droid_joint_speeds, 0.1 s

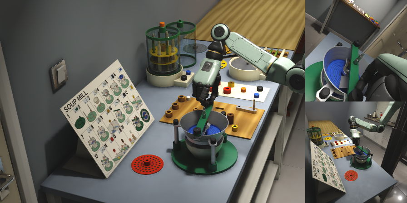R joints 10 19 91 41 -109 -80, 568 40 168, 0 3 -100, 10 99 3, 12, tips 22 34 129, 23 77 131, 8 53 89, -14 48 80. Torso joints 826. Base. Camera -67 1457 1059, 46 -74 -49, -86 -50 -6

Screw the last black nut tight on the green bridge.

[0.03, -0.10, 0.13, -0.01, 0.12, 0.19, 1.00, 0.009, 0.047, -0.019, 0.010, -0.034, -0.018, 0.000, 0.000, -0.021, 0.000, 0.000, -0.021, 0.000, 0.000, 0.000, 0.00]
